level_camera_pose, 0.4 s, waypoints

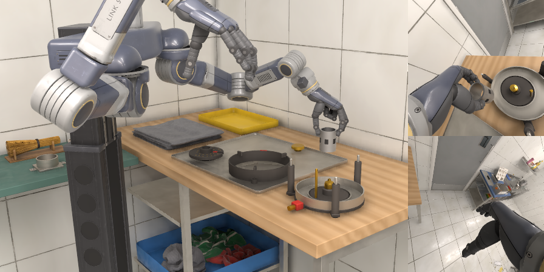R 20 156 937, 0 100 0, 97 0 -24, 96, tips 15 -12 123, 21 106 124, 4 106 125, -13 107 122, -28 104 102. L 366 453 1540, 0 100 0, -99 0 13, 43, tips 15 -16 124, 24 -74 126, 6 -75 125, -10 -43 56, -22 -42 51. Base. Camera 647, -1 28 96, 100 4 0
R505539484500600500597500476096t500500500i500500500m500500500r500500500l500500500 L592613635500600500401500513043t500500500i500500500m500500500r500500500l500500500 B500500500

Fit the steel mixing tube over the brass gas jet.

L589613617500600500400500505028t501490499i499505499m500505499l501500501
